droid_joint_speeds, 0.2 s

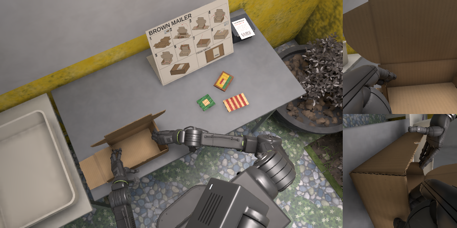R joints 7 33 -41 112 14 -40 -38, 465 -88 835, 67 -14 -73, 24 97 2, 10, tips 10 36 99, 13 60 105, 2 59 105, -11 56 102, -24 56 92. L joints -8 20 -18 110 28 -37 32, 456 95 838, 19 -61 -77, -98 -8 -18, 81, tips 13 22 97, 18 -100 99, 4 -103 97, -11 -106 93, -24 -99 77. Torso joints 780. Base. Camera 145 100 2050, 28 -22 -93, -62 -78 0

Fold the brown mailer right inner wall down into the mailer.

[-0.03, 0.00, 0.02, 0.11, -0.05, -0.01, 0.02, 1.00, 0.000, 0.000, 0.000, 0.000, 0.000, 0.000, 0.000, 0.000, 0.000, 0.000, 0.000, 0.000, 0.000, 0.000, 0.000, -0.02, 0.01, 0.01, 0.02, 0.01, 0.01, 0.00, 0.00, 0.000, 0.000, 0.000, 0.000, 0.000, 0.000, 0.000, 0.000, 0.000, 0.001, 0.010, 0.004, 0.000, 0.000, 0.000, 0.001, 0.000, 0.000, 0.00]
